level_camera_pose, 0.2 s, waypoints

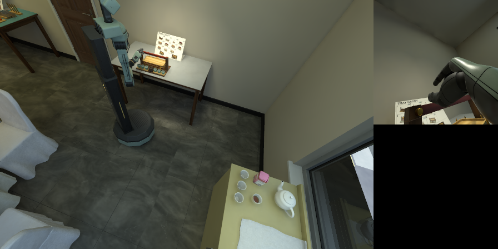R -456 1076 1899, 39 2 92, 53 -82 -21, 12, tips 19 34 149, 21 78 150, 8 52 89, -13 48 80. Base. Camera 1303, 8 80 59, 99 -10 0
R386769725539502592553418479012t500500500i500500500m500500500r500500500 B500500500

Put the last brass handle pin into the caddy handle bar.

R398762730552510585559424473013t500499500i499501500
